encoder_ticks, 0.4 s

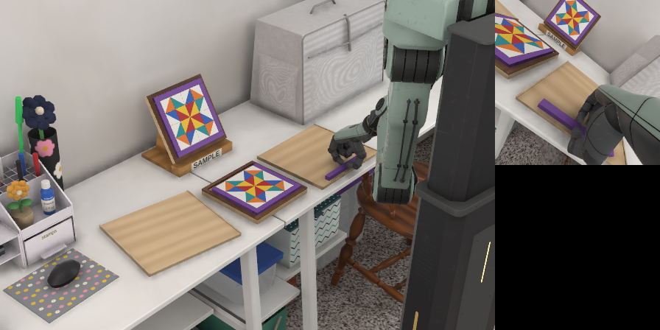R joints 46 10 91 30 -79 -55, 512 -287 16, 0 0 -100, 99 15 0, 2, tips 22 40 129, 24 70 131, 8 53 90, -13 49 80. Torso joints 624. Base. Camera -896 1241 1283, 66 -54 -53, -63 -78 1
2572,2163,3087,2390,1145,1427,2,22,40,129,24,70,131,8,53,90,-13,49,80,624,0,0,2048

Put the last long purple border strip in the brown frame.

2572,2163,3094,2390,1139,1430,0,23,44,127,25,66,129,8,52,86,-14,49,76,624,0,0,2048
